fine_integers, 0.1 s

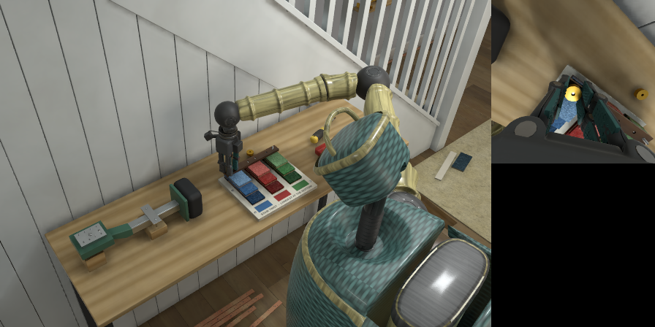R 701 -219 78, 0 0 -100, 20 -98 0, 25. Camera -238 686 1289, 51 -53 -68, -72 -69 1
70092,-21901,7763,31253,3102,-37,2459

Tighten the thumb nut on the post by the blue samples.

70117,-21921,7827,31175,-3883,-45,0
